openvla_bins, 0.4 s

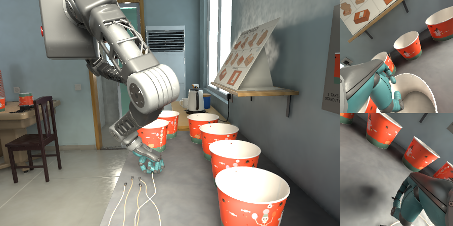R -68 245 902, 3 97 22, 100 -2 -5, 0, tips 18 38 105, 19 55 107, 7 44 64, -10 42 56. L -86 12 1180, 3 98 22, -99 5 -11, 12, tips 17 -28 106, 17 -66 108, 7 -44 74, -10 -40 66. Base. Camera 453, -2 -98 -21

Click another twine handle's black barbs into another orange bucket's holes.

148 64 121 126 82 116 0 128 128 128 128 128 128 128 128 128 128 128 128 128 128 128 128 128 128 31 128 128 128 128 128 128 128 128 128 128 128 128 128 128 128
